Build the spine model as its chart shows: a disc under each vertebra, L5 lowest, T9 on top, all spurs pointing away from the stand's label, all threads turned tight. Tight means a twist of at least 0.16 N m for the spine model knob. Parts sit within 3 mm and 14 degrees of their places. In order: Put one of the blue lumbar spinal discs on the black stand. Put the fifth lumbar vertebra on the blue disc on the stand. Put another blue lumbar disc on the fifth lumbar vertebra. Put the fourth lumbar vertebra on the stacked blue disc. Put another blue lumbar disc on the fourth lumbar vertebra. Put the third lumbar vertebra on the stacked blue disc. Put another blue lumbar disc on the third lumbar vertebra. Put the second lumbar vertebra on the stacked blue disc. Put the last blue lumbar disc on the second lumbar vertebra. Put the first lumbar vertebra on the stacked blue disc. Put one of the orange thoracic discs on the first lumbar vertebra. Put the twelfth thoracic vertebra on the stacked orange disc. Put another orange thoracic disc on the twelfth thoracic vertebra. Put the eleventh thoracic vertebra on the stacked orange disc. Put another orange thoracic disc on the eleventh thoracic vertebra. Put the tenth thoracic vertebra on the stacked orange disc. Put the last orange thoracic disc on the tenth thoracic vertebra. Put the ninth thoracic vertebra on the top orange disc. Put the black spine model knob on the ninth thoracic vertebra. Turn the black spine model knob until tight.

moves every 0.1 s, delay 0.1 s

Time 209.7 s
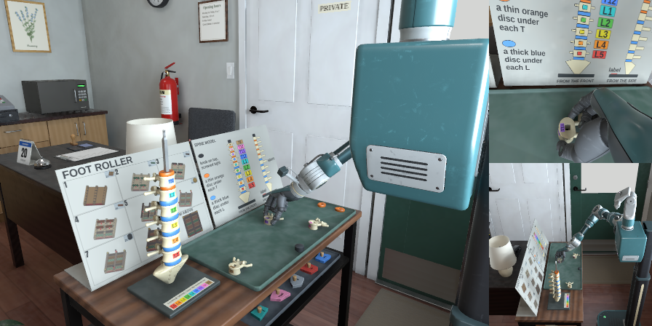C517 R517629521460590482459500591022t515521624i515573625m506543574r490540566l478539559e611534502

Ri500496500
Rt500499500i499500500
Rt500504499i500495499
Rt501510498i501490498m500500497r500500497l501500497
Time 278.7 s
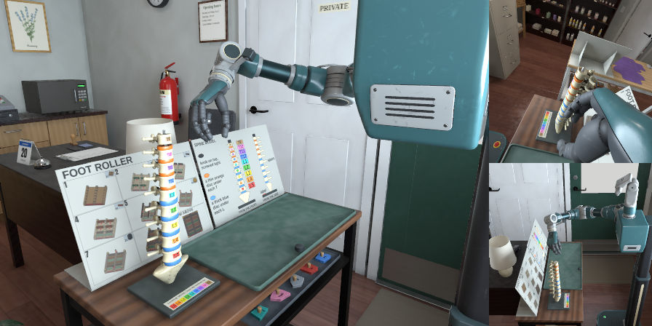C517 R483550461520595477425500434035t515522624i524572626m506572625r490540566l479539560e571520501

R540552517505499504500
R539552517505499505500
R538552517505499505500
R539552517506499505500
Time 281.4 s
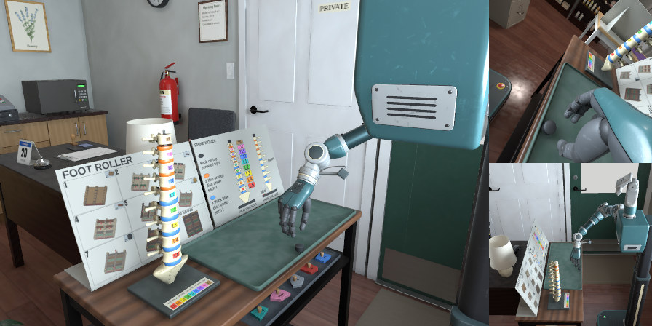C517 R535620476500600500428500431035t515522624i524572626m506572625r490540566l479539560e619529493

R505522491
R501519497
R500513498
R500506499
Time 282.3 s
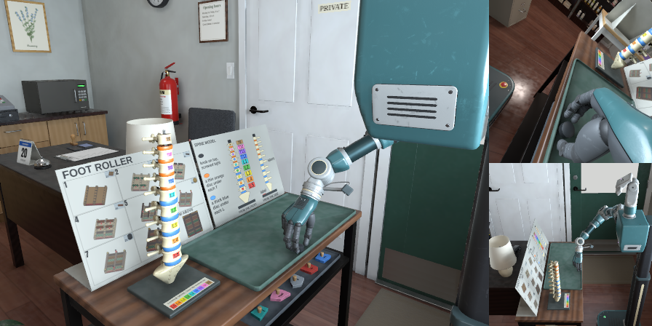C517 R536628474500600500428500430035t515522624i524572626m506572625r490540566l479539560e618534491

Rt500505500i500494500m500495500
Rt500506500i500494500m500494500
Rt500506500i500494500m500495500
Rt500502500i500494500m500497500
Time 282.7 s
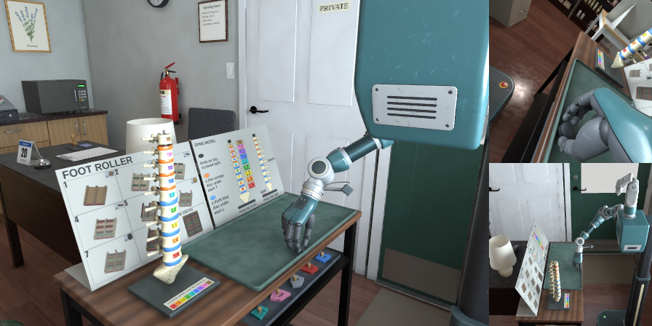C517 R536628474500600500428500430022t515527625i524564626m506565626r490540566l479539560e618534491

Rt500503499i500498499m500498499
Rt500508497i499497498m500496498r500500498l500500499
Rt501514496i499495498m500494497r500500497l500500497
Rt501515496i499494498m500493497l501500497
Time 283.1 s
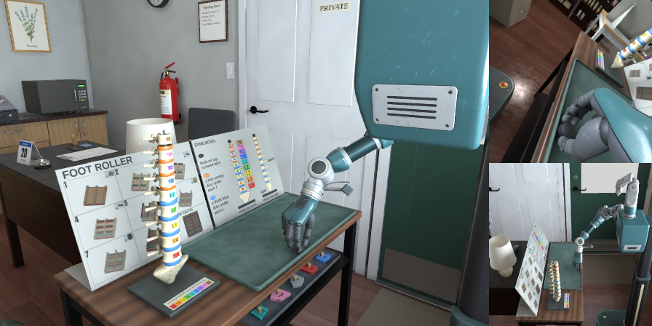C517 R536628474500600500428500430020t515528624i524562625m506564625r490540565l479539559e618534491

R500496498r500500497
R500489498r500500497l501501497
R499477499
R497465498500498500500r500500497
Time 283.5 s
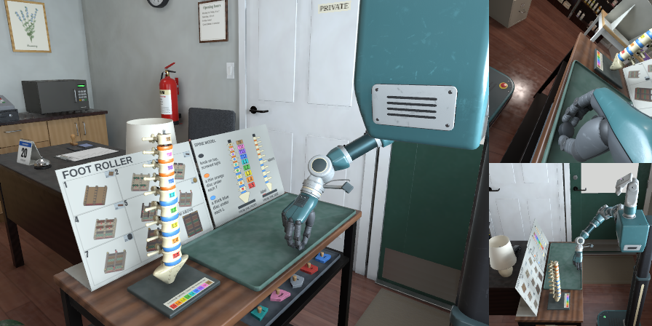C517 R536626474500600500428500430019t515528624i524562625m506564625r491540562l479540555e618533491

R488455496500491500500r499500497l500500498e497483510
R474449491500480500500e480491512
R462446488500472500500r500501497l500500498
R457445486500468500500
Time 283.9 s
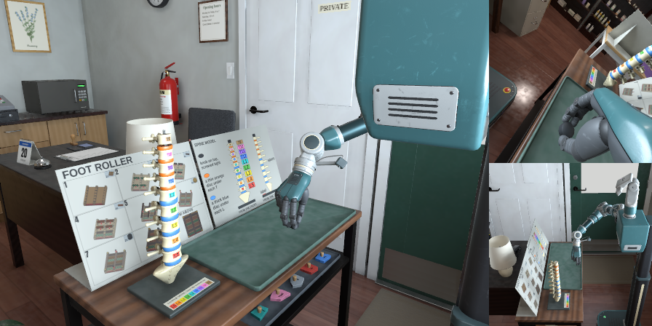C517 R527605472500600500446500416019t515528624i524562625m506564625r490540558l479540553e613527496

R457445487500467500500
R457445487500467499500r499501499l500501499
R457446486500468499500
R457446484500469500500
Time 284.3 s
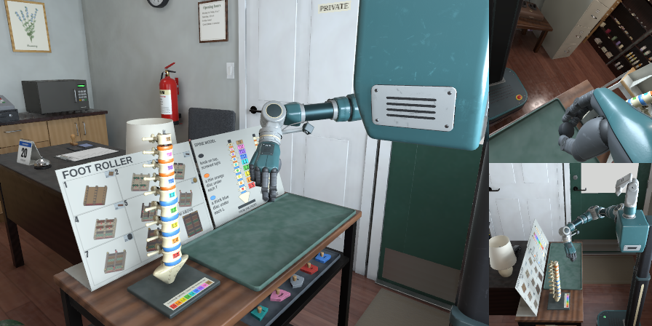C517 R511585469500600500484500401019t515528624i524562625m506564625r490542557l479541552e595529499

R458446481500472500500r500501499l500501499e431484496
R459447479500475500500
R460448477500479500500
R461449474500482500500
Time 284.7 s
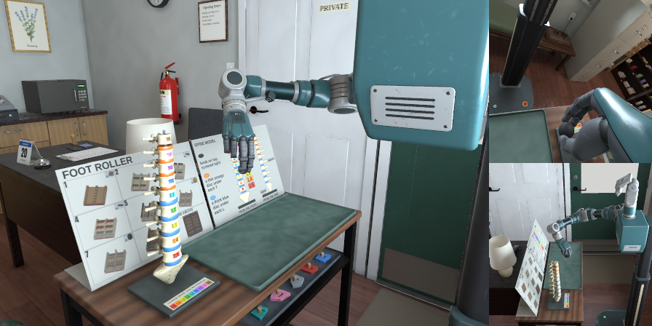C517 R493564463499600500522500403019t515528624i524562625m506564625r490542556l478542551e567524499

R461450470500486500500e442471479
R462451467500489500500e446461478
R463452466501492500500e451458475
R463453465501494500500e456451472
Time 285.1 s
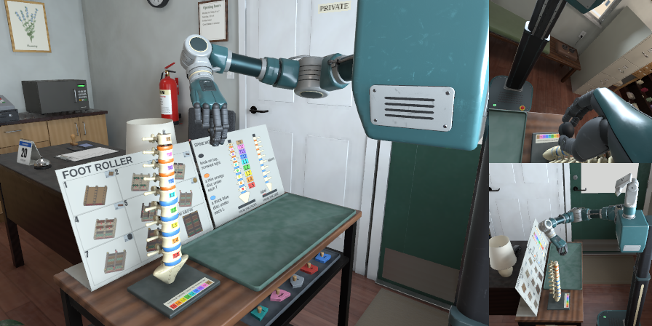C517 R477543452500600499540500409019t515528624i524562625m506564625r490542556l478542551e543512492

R462459464500495500500e456451465
R459468463500495500500e457463455
R459481464500495500500e458476446
R460494465500495501500e464479443
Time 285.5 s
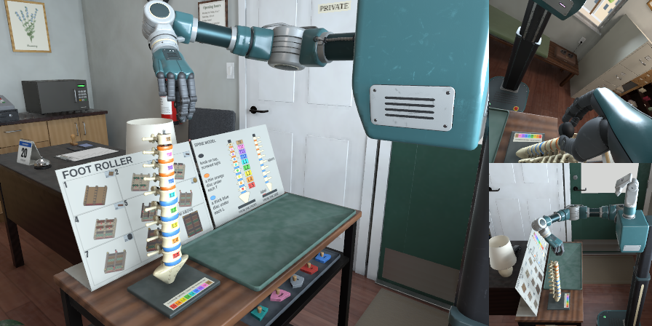C517 R460528438501600500547499412019t515528624i524562625m506564625r490542556l478542551e524493478

R467501472500496501500e472481446
R477503481500497501500e479487454
R487503489e489496469
hold
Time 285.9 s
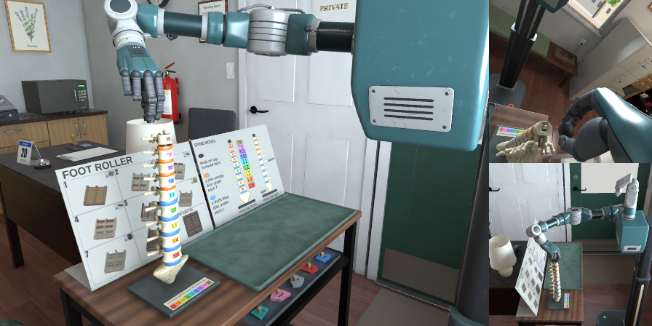C517 R447528429501600499552499415019t515528624i524562625m506564625r490542556l478542551e511486457

hold
hold
hold
hold
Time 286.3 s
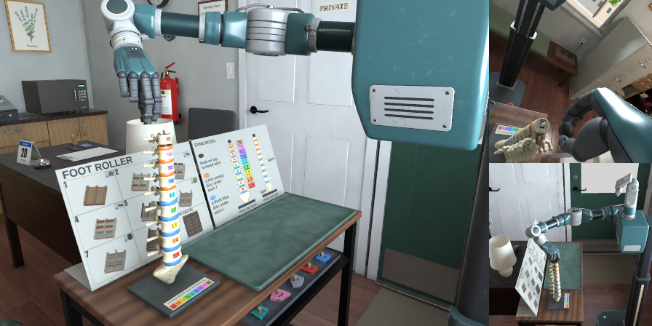C517 R446528428500600500552500415019t515528624i524562625m506564625r490542556l478542551e510486454

hold
R502501499
hold
hold
hold
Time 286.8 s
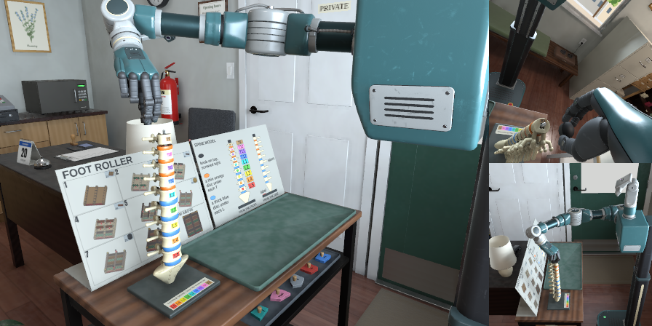C517 R446529428500600500552500415019t515528624i524562625m506564625r490542556l478542551e510486454

R507500503
R512500507
R517501511
R518501512
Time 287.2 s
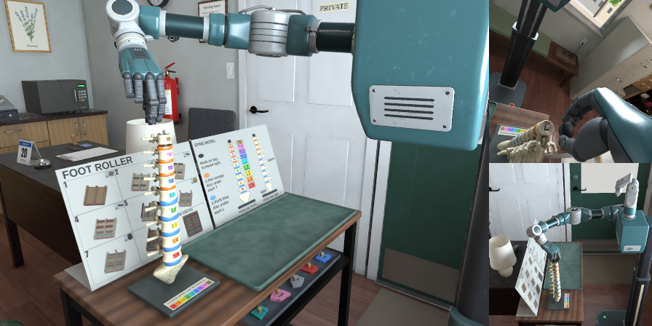C517 R449529430500600500552500415019t515528624i524562625m506564625r490542556l478542551e512486459

R514503508
R508504504500500500500
R503504500
hold
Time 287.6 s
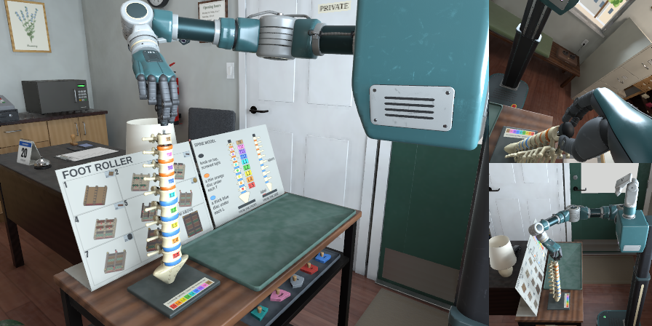C517 R454530434500600500552500415019t515528624i524562625m506564625r490542556l478542551e516488467

R501500498
hold
hold
R501501498
R501502498
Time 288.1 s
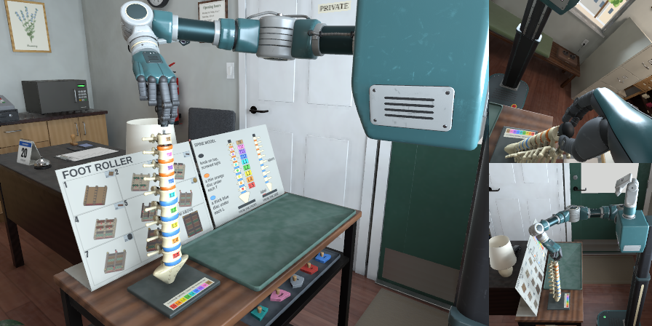C517 R454531433500600500552500415019t515528624i524562625m506564625r490542556l478542551e516488467

R501503498
R501503498
R501503499
R501503499
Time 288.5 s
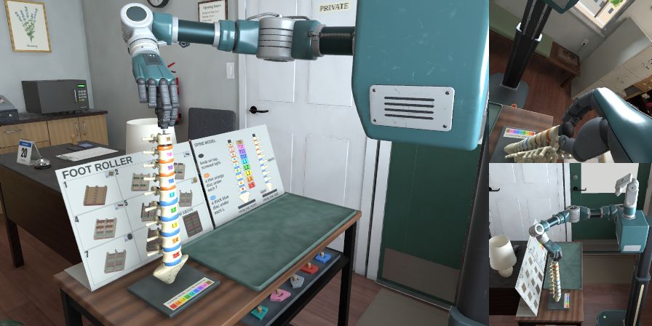C517 R454532433500600500552500415019t515528624i524562625m506564625r490542556l478542551e516489467

R501502499
hold
hold
hold
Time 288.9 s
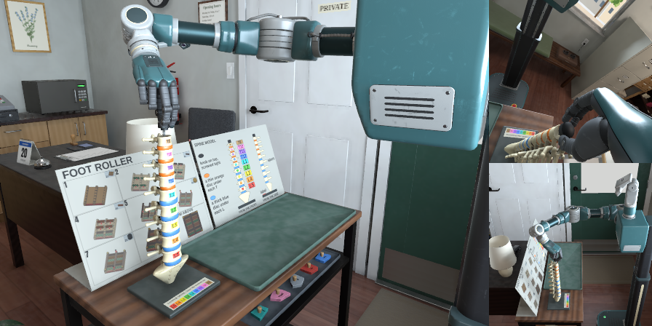C517 R454533433500600500552500415019t515528624i524562625m506564625r490542556l478542551e516489467

hold
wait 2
R501502498
R501504497
R501505497
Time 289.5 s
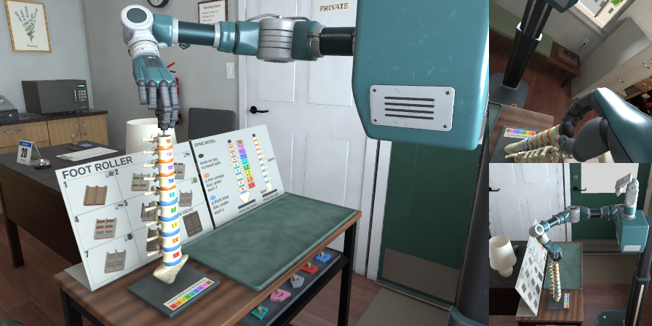C517 R454533433500600500552500415019t515528624i524562625m506564625r490542556l478542551e516489467

R500505498
hold
R501500499500502500500
R502499499500511500500
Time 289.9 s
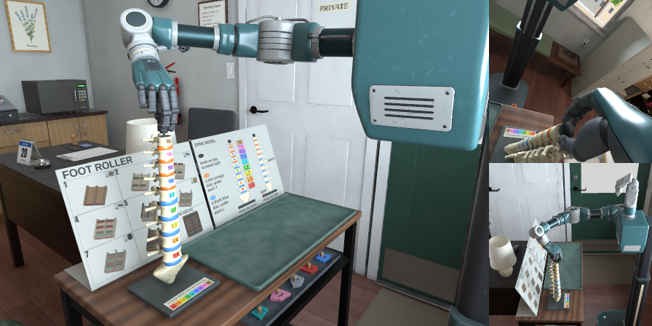C517 R453534433500600500552500415019t515529624i524562625m506564625r490542556l478542551e516490467

R501498499500523500500e513499521
R501499500500537500500
R500498500500548500500e530497540
R501499500500553500500
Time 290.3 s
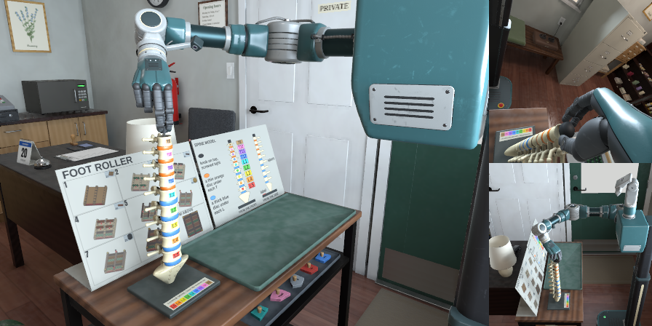C517 R453534433500600500507500400019t515529624i524562625m506564625r490542556l478542551e525490479

R500498500500553500500e536486535
R500499500499552500500
R499499500499551501500e527467518
R500499500500547501500
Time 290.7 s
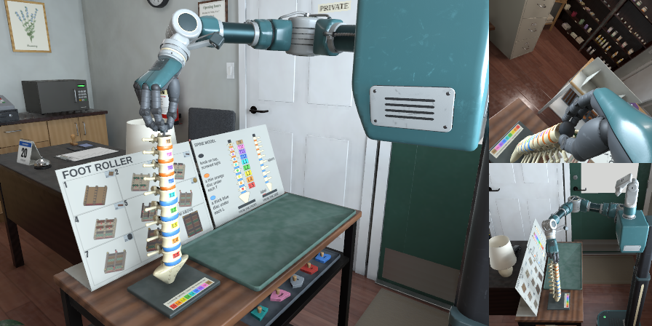C517 R453534433501600500446500416019t516530624i524562625m506564625r490542556l478542551e536485489

R500499500500542501500e513454498
R500499500500539500500
R500500500500538500500
R501500501501538500500e496474485
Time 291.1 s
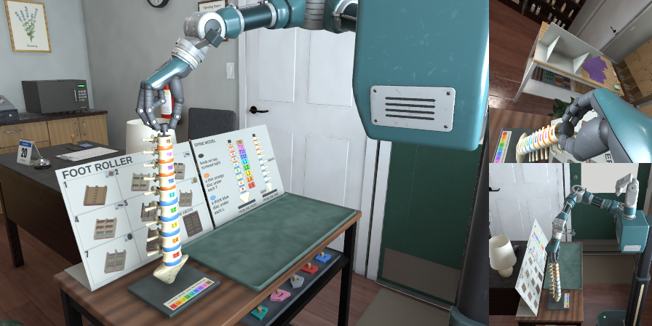C517 R453534433500600499406500466019t516530624i524563625m506564625r490542556l478542551e542464487

R501500500501540499500e491499492
R501500501500546499500t500511497i498492498r500501500e484508490
R501501501500551500500
R501500500501554500500
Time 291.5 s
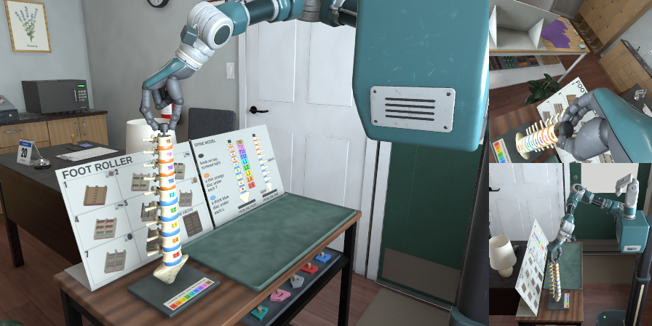C517 R453534433501600499402501519019t517530624i524563625m506564625r490543556l478542551e539463484

R501500500501554500500
R501500500501554499500e470494460
R502500501501553499500e470506463
R502500500501553499500t498513496i499494498e469531473
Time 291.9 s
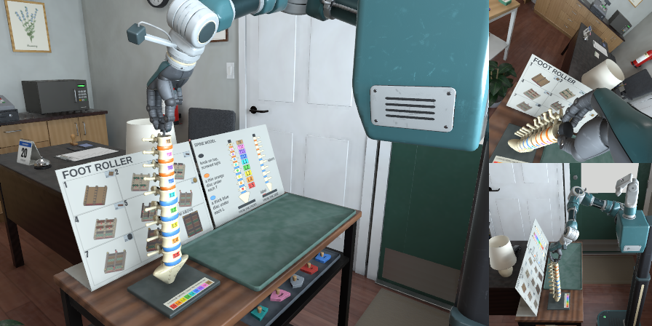C517 R453534433500600500450500586019t517528624i524562625m506563625r490543556l478542551e524461467

R502501501500553499500e471547480
R503501501500553499500
R503501500500553499500
R503501499501553499500e485506466
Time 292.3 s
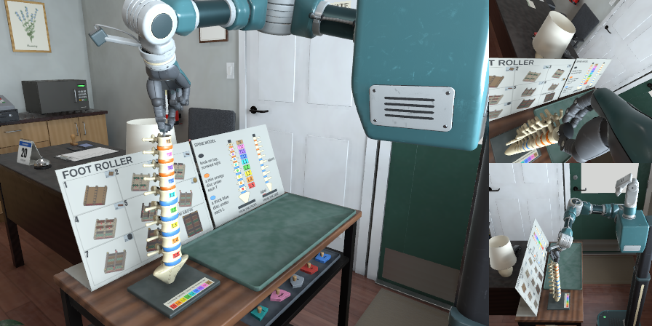C517 R453534433500600499513501599019t515528624i524561625m506563625r490543556l478542551e515473461

R503501500500550499500e489492465
R503499500500541500500e493487470
R502499500500529501500e496494480
R502499500500514500500
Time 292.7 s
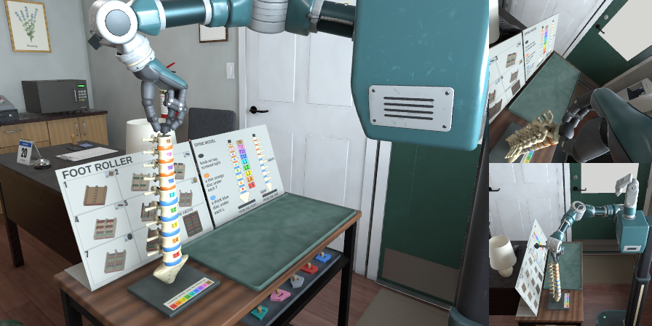C517 R453534433500600500570500572019t515528624i524561625m506563625r490543556l478542551e510473448

hold
R502500500499500500500
hold
hold
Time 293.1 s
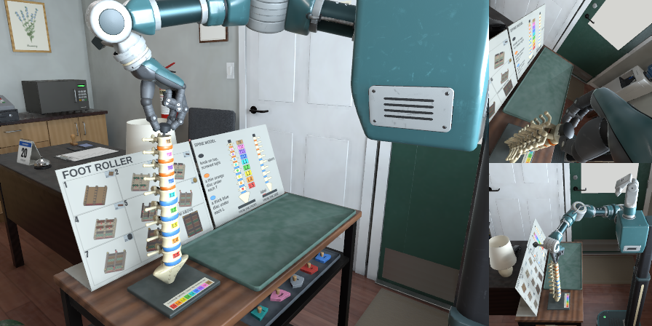C517 R454534433500600500575500566019t515528624i524561625m506563625r490543556l478542551e509472446

R500500498
R499500497
hold
hold
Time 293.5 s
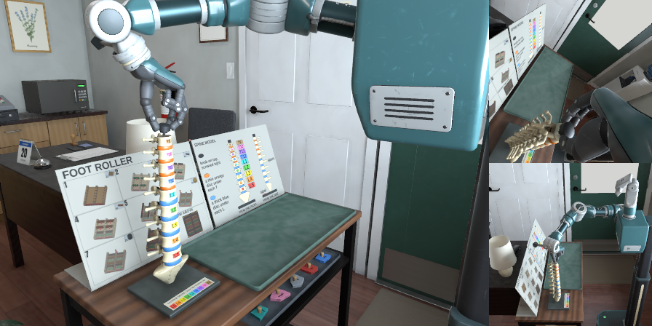C517 R453534433500600500575500566019t515529624i524562625m506564625r490543556l478542551e509473445

hold
Rt501508498i499497499m500496498
Rt500501500i500499500m500499500
Rt500499500i500501500m500501500
Rt500498500i500501500m500501500
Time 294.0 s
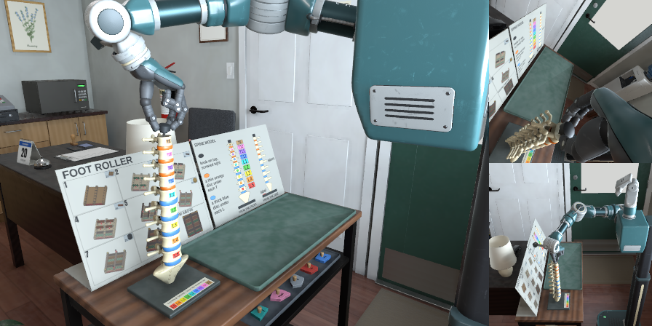C517 R453534433500600500575500566020t515529624i524562625m506565625r490543556l478542551e509473445

Rt500498500i500502500m500502500
Rt500497500i500502500m500502500
Rt500494500i500508500m500506500r500498502l500499502
R501500500i499508500r500497504l500499503
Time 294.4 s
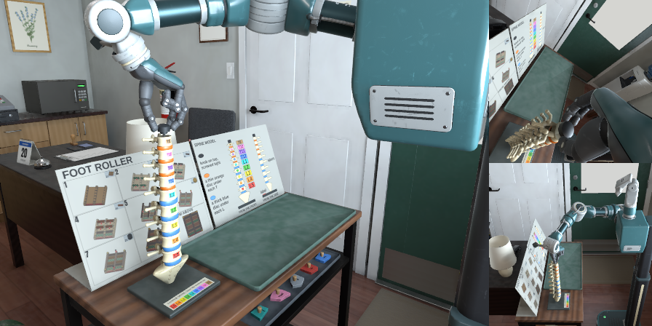C517 R453534432500600499575500566025t515526624i524565625m506567626r490543556l478542551e509473445

Rt500497500r500498507l501498506
Rl500499504
Rr500500504l500500502
Rr500500502l500500502
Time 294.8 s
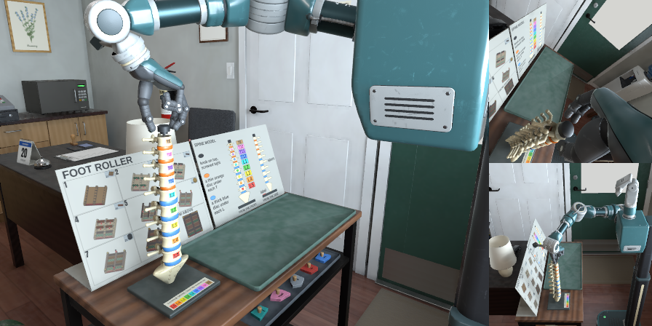C517 R453534433500600499575500566036t515521624i523573625m506572625r490541563l478540556e509473445

Rr500500502
Rr500500502
Rl500500502
hold
Rl501500501
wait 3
R502500500l500499501
hold
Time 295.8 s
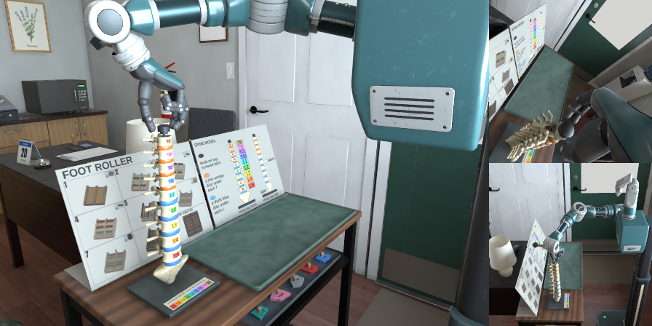C517 R453534433500600500575500566036t515521624i523573625m506572625r490541566l479540559e509473445

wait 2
Rt500501500i500499500m500499500
Rt500506499i500497499m500497499r500500499l500501499
R501499499500496500500t500501500i500499500m500499500r500500501
R500498499500485500500e501498504
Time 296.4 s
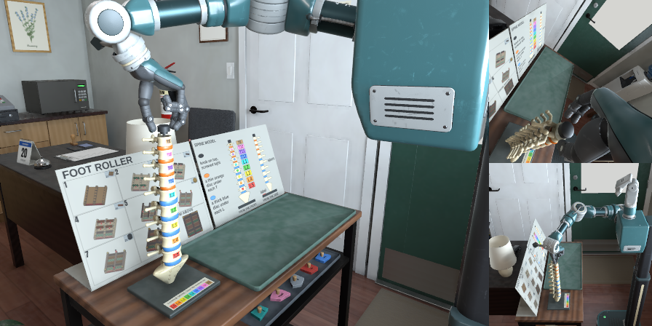C517 R453534433500600499575500566033t515523624i523572625m506571625r490540566l479539560e509473445

R500498499501472500500r500500501e503502514
R501499500501460500500m500501500l500499501e506510527
R501500501500452501500e510508535
R501499501500448501500
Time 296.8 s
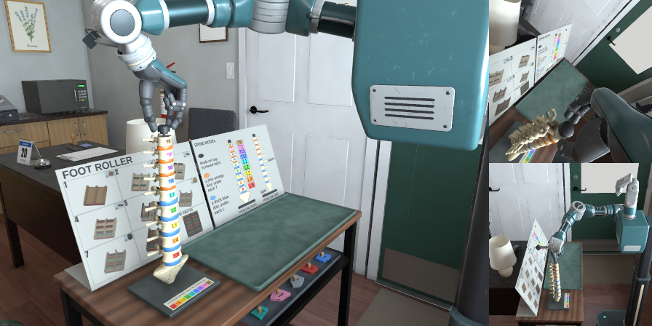C517 R452534432501600500547499588033t515523624i523572625m506571625r490540566l478539559e511474451

R502499500500447501500e517498537
R502499499500448500500
R502500499500448500500
R501499500500448501500
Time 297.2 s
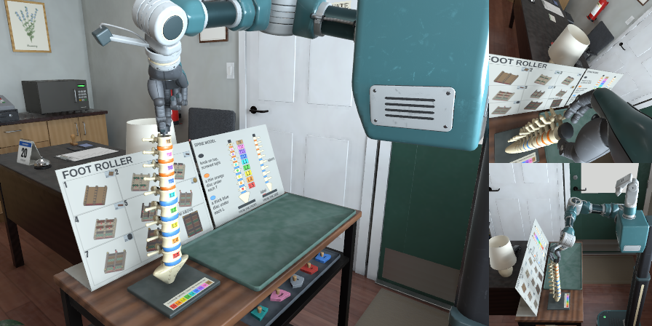C517 R453534433500600500475500597034t515523624i523572625m506571625r490540566l478539560e518474466

R501499499500447501500
R501499500500447500500e531504538
R501500499500448500500
R501500499499448500500e530511532
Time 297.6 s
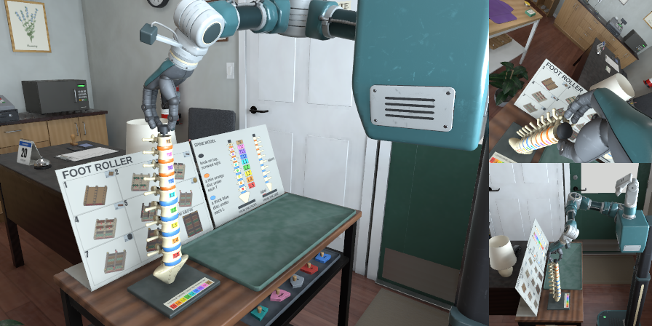C517 R453534433500600501411500546034t515523624i523572625m506571625r490540566l478539560e533474484

R501500499499449500500
R500499500499452501500
R499499499499455501500
R499500499499456500500
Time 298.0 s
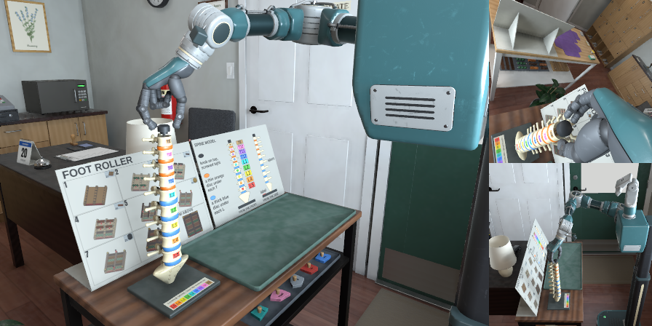C517 R453534433500600501401500485034t515523624i523572625m506571625r490540566l478539560e540479491

R500500499499456500500
R500500499500455500500e491535496
R500500499500453500500
R500500498500450500500
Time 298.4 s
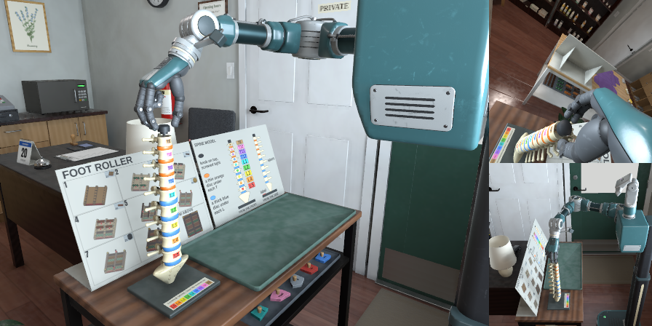C517 R453534433500600501428500430034t515523624i523572625m506571625r490540566l478539560e540489492

R501499498500448500500e471511473
R501500497500447501500
R501500498500447501500
R501501498501447500500e462490453
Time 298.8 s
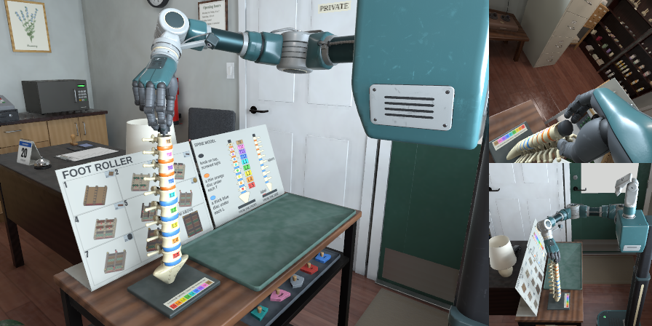C517 R453533433500600500492500400034t515523624i523572625m506571625r490540566l478539560e528496482

R501500498501446500500
R501499498501451500500
R501499498502460500500
R501499499502473500500e487479467
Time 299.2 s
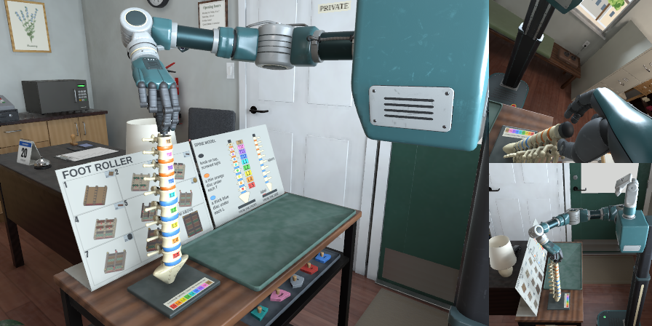C517 R453534433500600498560499420034t515523624i523572625m506571625r490540566l478539560e514493464

R502499500502486500500
hold
hold
hold
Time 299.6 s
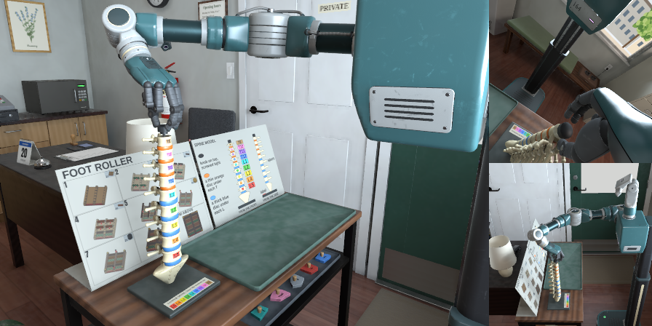C517 R453533433500600499579499438034t515523624i523572625m506571625r490540566l478539560e511487456

R501500499
Rt500501500i500498500m500498500
Rt500504500i500495500m500495500
Rm500495500
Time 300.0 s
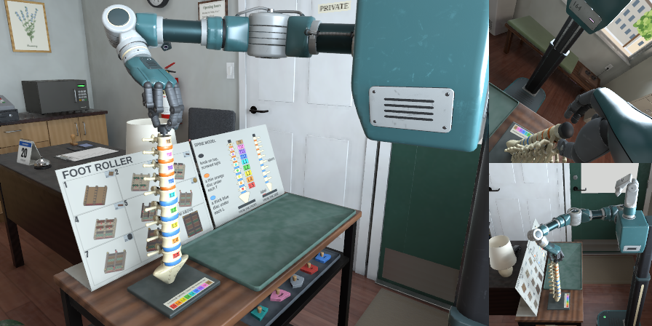C517 R453533433500600500578500438033t515523624i523571625m506571625r490540566l478539560e511487456

Rt500504500i500495500m500495500
Rt500503500i500495500m500495500
Rt500503500i500495500m500499500
Rt500503500i500495500
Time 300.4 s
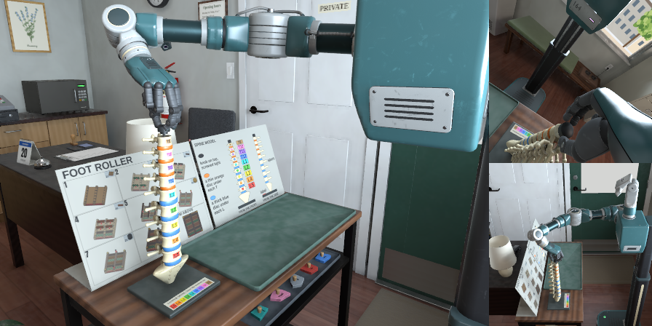C517 R453533433500600500578500438023t515527624i523565625m506566626r490540566l478539560e511487456

Rt500501500i500499500m500498499
Rt500505499i500498499m500495498r500500499l501501499
Rt501508498i499496498m500493498r500500497l501500497
hold
R501502499t501508498i499495499r500500497l501500497
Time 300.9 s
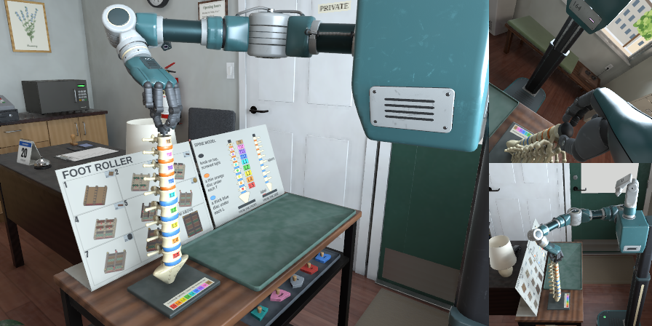C517 R453533433500600500578500438020t515529624i524563625m506565625r490540564l479539558e511487456

R500503499r500500497l501501497
R500503499m500493498r500500497
R500503499500501500500t501509498i499494499r500500497l500500498
R500503499500511500500t501511497i499494498m500492497r500500497l500500498
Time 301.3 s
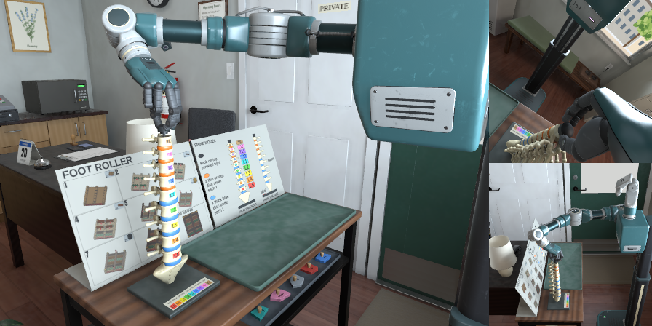C517 R453534433500600500578500438020t515529624i524563626m507565626r490540561l479540555e510488456

R500502500500523500500l500500498
R500502500500536500500i499493498r500501497l500501498
R500502500500546500500e526505548
R500501500500552500500l500501499
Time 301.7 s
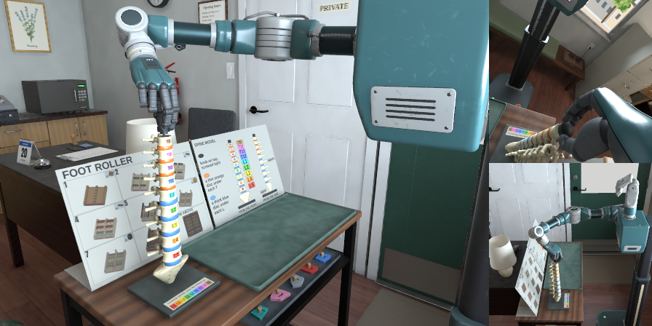C517 R453534433500600501551500414019t516530624i524563625m507565625r490541558l479540552e514489464

R500501500499554500500r499501499l500501499e537498550
R499501500499554500500
R499501500500554500500
R499502500500553501500r500501499e533479528
